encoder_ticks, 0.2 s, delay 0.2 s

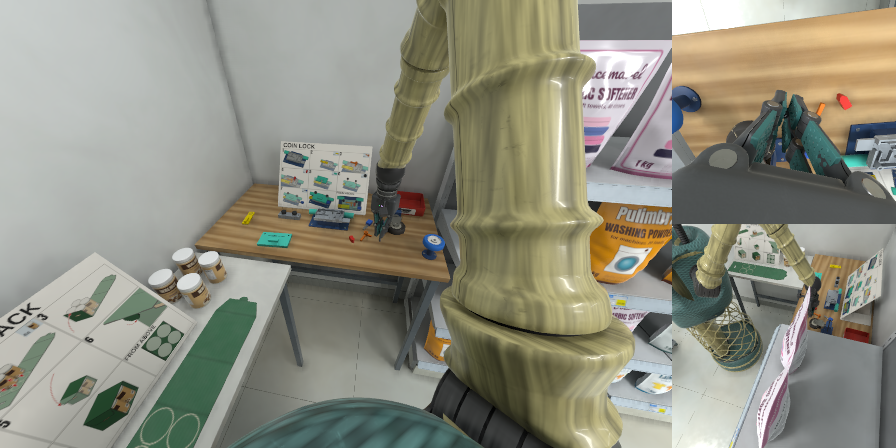R joints 150 12 -26 117 5 -32 -150, 579 -502 87, -1 0 -100, 89 46 -1, 7. Torso joints 620. Base. Head -30 38. Camera 125 -45 602, 68 -40 -62, -51 -86 0
3760,2187,1748,3384,2103,1689,342,7,620,0,0,2048,1701,2480

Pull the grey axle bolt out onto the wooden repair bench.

3729,2204,1758,3387,2104,1730,341,0,621,0,0,2048,1702,2480
